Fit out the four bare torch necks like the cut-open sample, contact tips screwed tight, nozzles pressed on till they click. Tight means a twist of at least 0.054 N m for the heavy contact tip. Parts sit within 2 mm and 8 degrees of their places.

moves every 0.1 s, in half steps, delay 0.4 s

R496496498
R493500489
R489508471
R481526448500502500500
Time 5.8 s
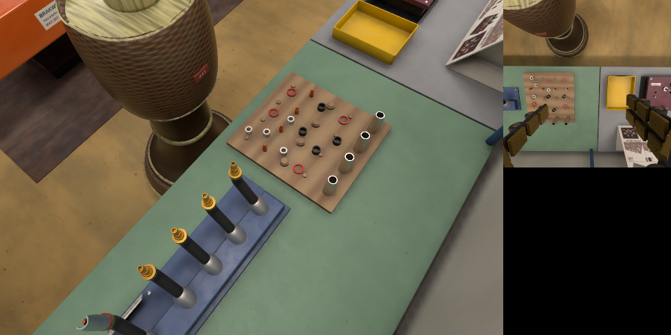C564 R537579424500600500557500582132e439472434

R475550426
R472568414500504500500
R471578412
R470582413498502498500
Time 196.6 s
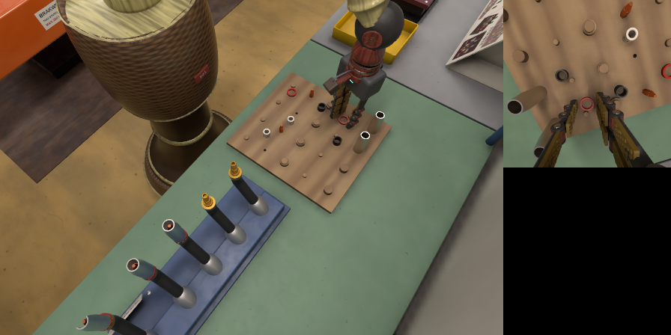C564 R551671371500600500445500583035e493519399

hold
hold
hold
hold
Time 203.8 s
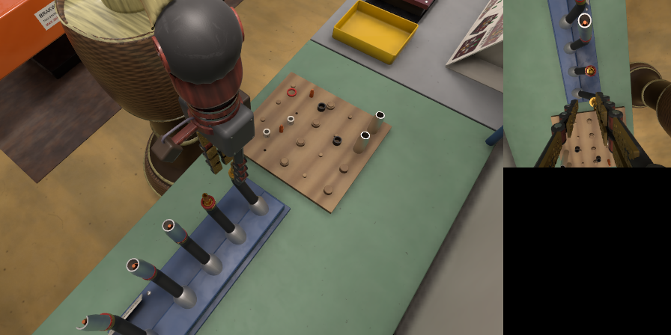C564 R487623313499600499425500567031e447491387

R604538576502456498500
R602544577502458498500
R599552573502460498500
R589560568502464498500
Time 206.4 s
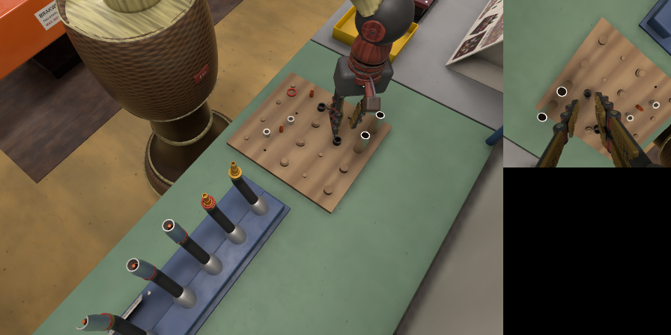C564 R545655354500600500400500495030e483510394

R498536500
R496522500
R496508500
hold
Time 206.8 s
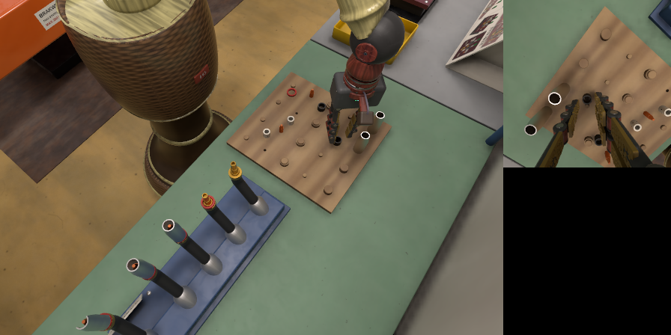C564 R545666354499600500400499495030e488517391

hold
R498498500500500500485
hold
hold
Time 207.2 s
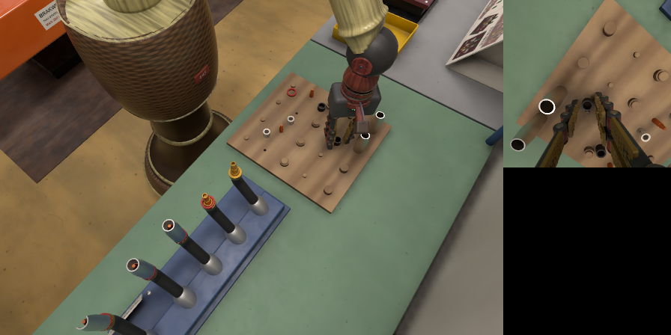C564 R545671354500600500400500495030e489519390

hold
hold
hold
hold
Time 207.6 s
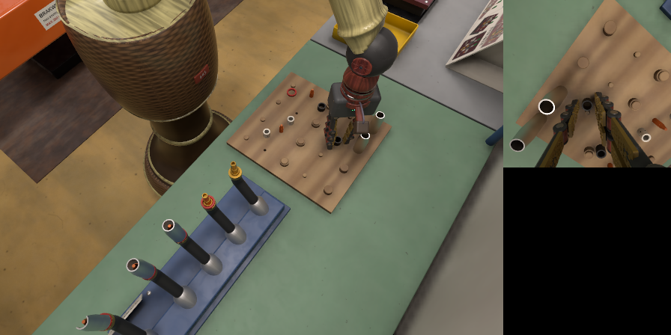C564 R545671354499600500400499495029e489520390

hold
R498496498500500500494
hold
hold
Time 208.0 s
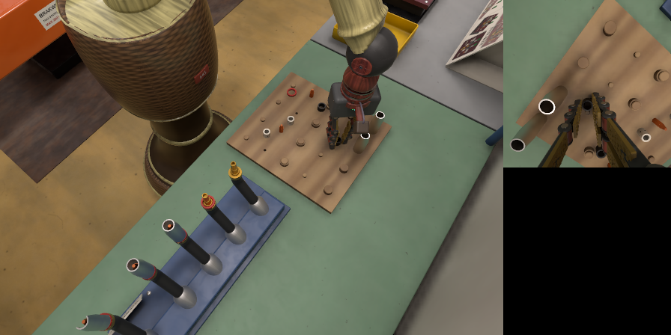C564 R545671354500600500400500495019e489519390

hold
hold
hold
R496474500
R496448500
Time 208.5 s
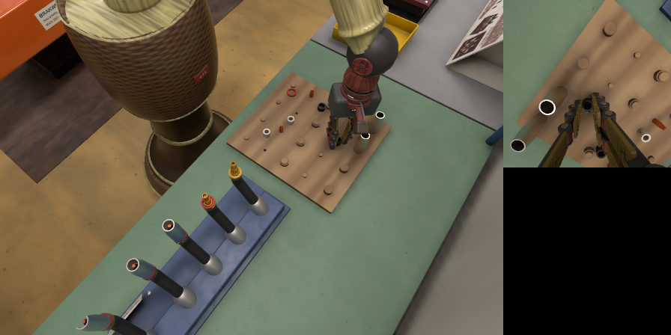C564 R545671354499600500400499495019e489520390

R498412500
R492392499502502500500
R472388481502512500500
R444400461502524502500
R422418443500532502500
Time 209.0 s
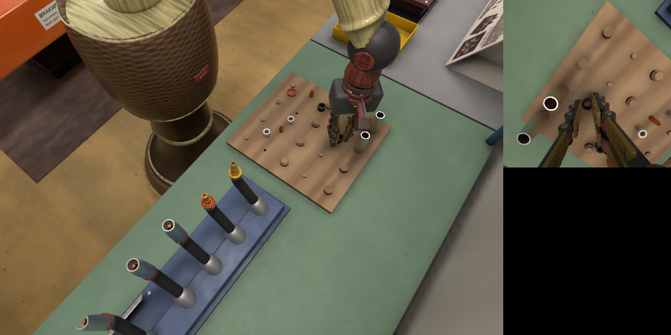C564 R545664354500600500400500495019e485513393

R409432432500538502500
R401444431500542502500
R399450429500544502500
R397454430500546502500
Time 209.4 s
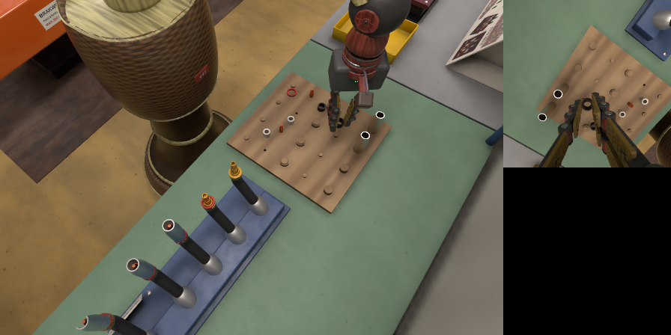C564 R539644350500600500400500503019e476503395

R397458428500546502500
R394464426500546502500
R394468426498546502500
R394472426498544502500
